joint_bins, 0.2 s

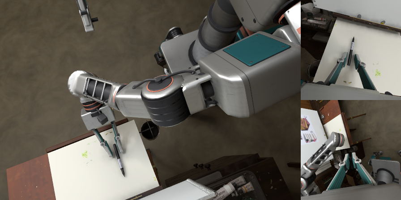R joints 65 37 -57 109 -117 86 45, 526 -44 1092, 10 66 -74, -5 -74 -67, 11. L joints 87 4 -135 61 -136 116 112, 603 316 869, -1 79 -61, 100 1 0, 27. Torso joints 362. Camera 490 405 1788, -8 -22 -97, -93 36 -1

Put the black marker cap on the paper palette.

128 128 128 128 128 128 128 0 143 130 130 148 130 133 128 49 128
